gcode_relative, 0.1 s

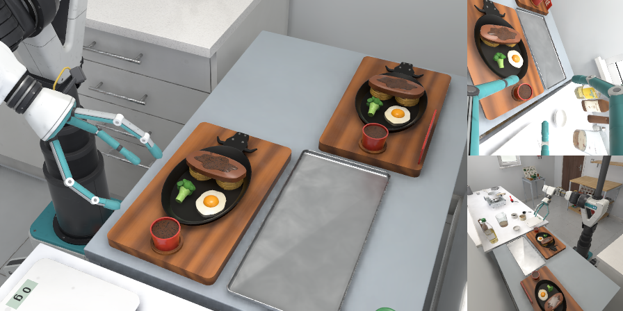R 425 -349 1047, 76 14 -64, 47 -79 39, 115, tips 0 -63 200, 55 32 199, -55 32 200. Base. Camera 857 -993 1763, -27 69 -67, 93 36 0

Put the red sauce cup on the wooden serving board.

M2
